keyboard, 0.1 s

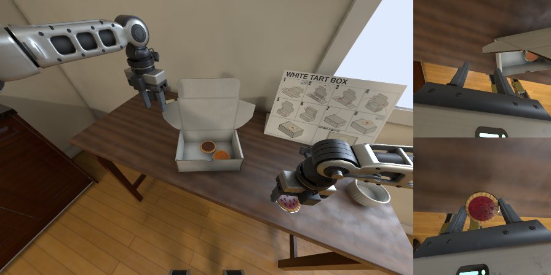R 246 431 159, 0 100 0, 100 0 -9, 71. L -180 269 417, 0 100 0, 93 0 -38, 55. Base. Head 0 46. Camera 494, 0 72 70, 100 0 0

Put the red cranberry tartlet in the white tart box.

R> x4
